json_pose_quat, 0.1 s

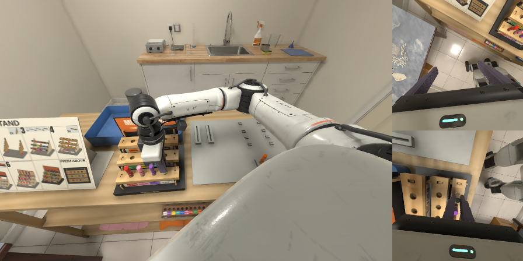R 408 -101 119, 0 0 -100, -85 53 0, 15. L 380 330 324, 0 0 -100, 0 -100 0, 128. Base. Head -37 45. Camera 135 -49 561, 56 -43 -71, -60 -80 0
{"right": {"position": [0.408, -0.101, 0.119], "rotation": [0.002, -0.484, 0.875, 0.002], "gripper": 0.015}, "left": {"position": [0.380, 0.330, 0.324], "rotation": [0.000, 1.000, 0.001, 0.000], "gripper": 0.128}, "base": [0.000, 0.000, 0.000], "head": [-0.647, 0.786]}

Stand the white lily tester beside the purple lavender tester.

{"right": {"position": [0.408, -0.101, 0.118], "gripper": 0.030}}
